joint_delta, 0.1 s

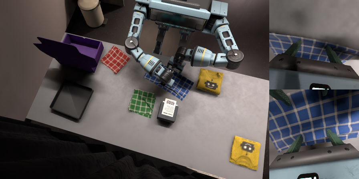R joints 123 3 -90 70 -82 91 -97, 534 39 823, -15 5 -99, 29 96 1, 84. L joints 136 29 -104 126 81 -75 82, 427 73 822, 21 -7 -98, 29 96 0, 86. Torso joints 301. Base. Camera 1026 4 2142, -28 -12 -95, -28 96 -4

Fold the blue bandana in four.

R498502499502498498500500 L500499495499496504501500 B500500500
